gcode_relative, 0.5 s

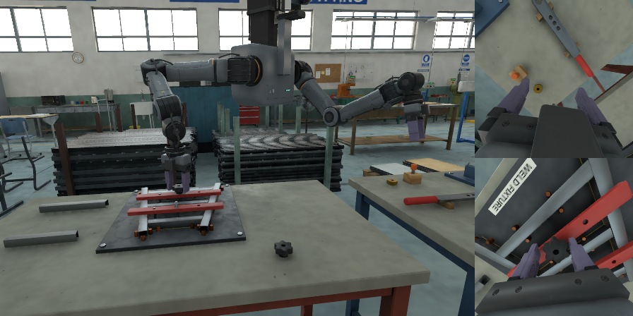R 59 -600 58, 0 -1 -100, 94 33 0, 58. L 658 76 208, 23 -7 -97, -1 -100 7, 94. Base. Camera 858 -1141 409, -66 71 -25, 74 68 -2

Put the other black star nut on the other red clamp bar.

T1 G91 G1 X33.1 Y-0.6 Z36.5 A0.1 B0.4 C10.8 S57.6
